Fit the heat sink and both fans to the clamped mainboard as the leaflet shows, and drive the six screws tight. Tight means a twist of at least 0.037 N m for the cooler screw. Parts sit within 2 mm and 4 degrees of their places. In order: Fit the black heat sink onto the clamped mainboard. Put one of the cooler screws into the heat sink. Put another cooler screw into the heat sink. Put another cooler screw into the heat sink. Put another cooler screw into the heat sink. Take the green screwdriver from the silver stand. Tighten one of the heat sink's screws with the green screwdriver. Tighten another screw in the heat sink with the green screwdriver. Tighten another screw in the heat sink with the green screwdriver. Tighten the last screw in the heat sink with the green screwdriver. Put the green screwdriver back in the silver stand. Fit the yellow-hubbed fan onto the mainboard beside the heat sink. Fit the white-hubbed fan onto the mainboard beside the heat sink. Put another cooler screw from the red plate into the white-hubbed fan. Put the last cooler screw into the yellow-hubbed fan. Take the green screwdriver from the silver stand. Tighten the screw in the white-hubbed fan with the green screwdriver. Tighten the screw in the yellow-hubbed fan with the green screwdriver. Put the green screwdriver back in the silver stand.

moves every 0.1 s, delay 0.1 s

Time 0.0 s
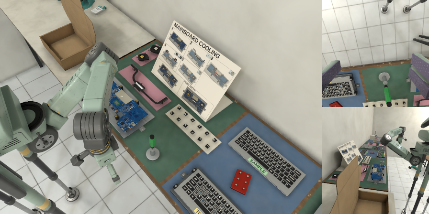C554 R460689327500600500446500584120e450653413

hold
R500497500
R500490500e500491500
R500482500e500482500
R500477500e500477500
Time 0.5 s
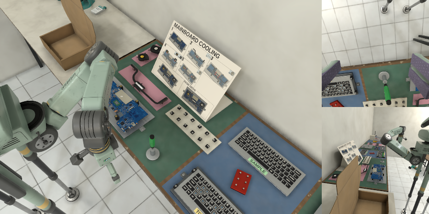C554 R461685327500600500446500584120e450649413

R500479500e500478500
R500484500e500482500
R500492500e500490500
hold
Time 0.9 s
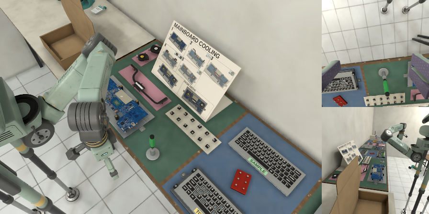C554 R460678327500600500446500584120e450642413

hold
hold
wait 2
B501496502
B504490505
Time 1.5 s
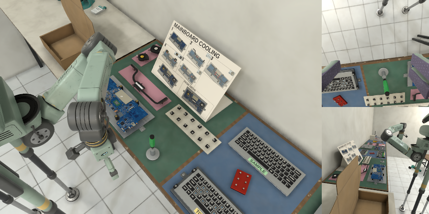C554 R461678327500600500446500584120e450642413

B507481509
B510474512
B512468515
B514464516
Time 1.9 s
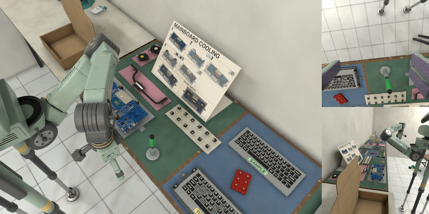C554 R468678325500600500444500583120e455642410

B515461518
B516459519
B516458520
B516460519
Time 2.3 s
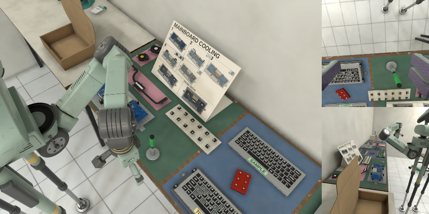C554 R482678321500600500440500580120e465642406

B515463518
B513467516
B510473513
B508479509
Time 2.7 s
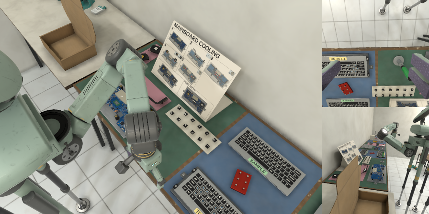C554 R495678319500600500436500577120e474642403

B505487506
hold
hold
hold
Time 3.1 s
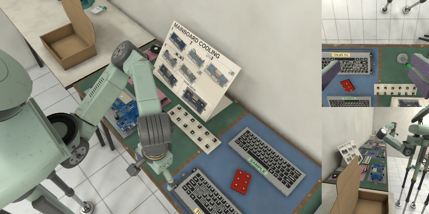C554 R499678318500600500435500576120e476642402

hold
hold
hold
hold
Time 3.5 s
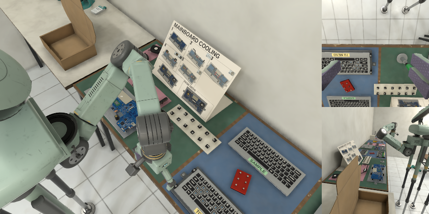C554 R499678318500600500435500576120e476642402

R498504511500496500460
R496508525500492500460
R494513540500487500460
R492516550500484500460
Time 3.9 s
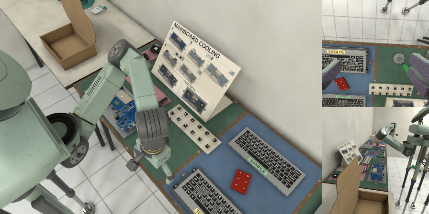C554 R497681327500600500427500569110e469645409

R491519556500482500460
R490520561500481500460e443523537
R489520562500480501460e430512530
R490520561501480501466e428507522
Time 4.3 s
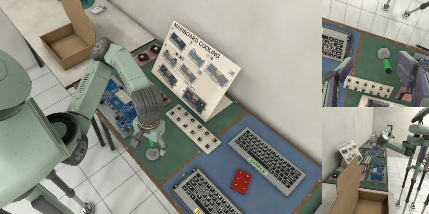C554 R493689351500600499412501547074e446654424

R490520560501480500500e427503513
R490520561501480500500e433509509
R490520561501480500500e438509503
R490520562501480500500e441504497
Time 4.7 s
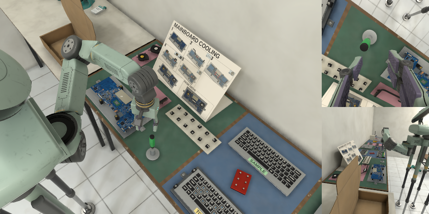C554 R489698376500600499402500520050e418658428

R490519561501480500500e448504494
R490519561501480500500e458510495
R490521562501480500500
R491521563501480500500
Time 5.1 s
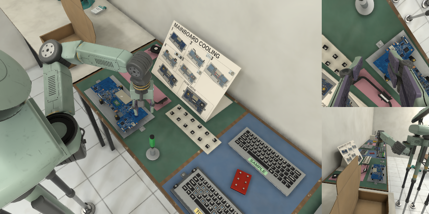C554 R484706401500600499400500493050e399662426

R491520563501480500500
R491520561501480500500
R491520560501480500500
R491520560501480500500
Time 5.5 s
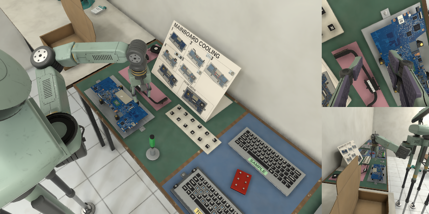C554 R480714426500600499406500465050e391668424

R492520558501482500500
R493519550501484500500
R495518539501487500500
R496518530501489500500
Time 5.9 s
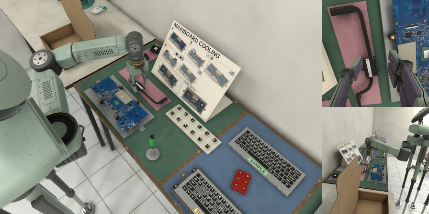C554 R476722447500600499417500444050e389672424

R499516516501493500500
R501513507501496500500
R501507501
hold
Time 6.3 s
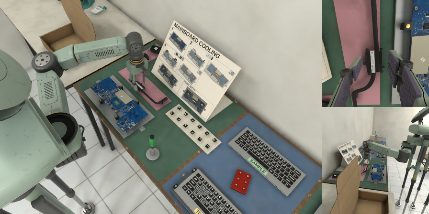C554 R476727451500600500421500438050e389674425

hold
hold
R502505501
R503510502500501501500
R503510502
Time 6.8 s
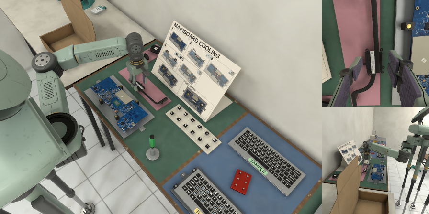C554 R476729451500600500421500439050e390675425

R502506501
R500506500
R500508500
R500508500
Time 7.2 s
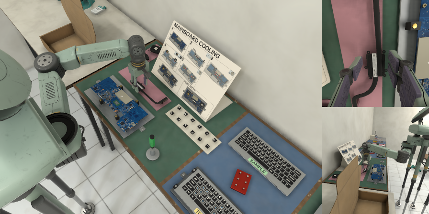C554 R476732451499600500421500439050e390676426

R500505500
hold
hold
hold
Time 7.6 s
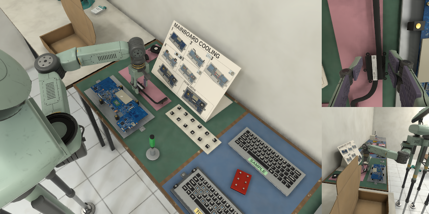C554 R476734451499600500421500439050e390677426

R500500500500500500484
hold
hold
hold
hold
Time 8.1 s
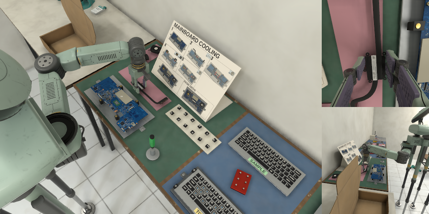C554 R476734451499600500421499439039e390677426

hold
R500500500500500500492
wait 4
R500498500
R500495500
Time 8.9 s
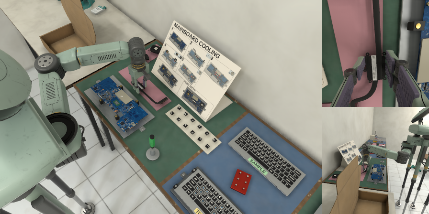C554 R476734451499600500421500439039e390677426

R500489500
R500485500
R498482497
R494480494
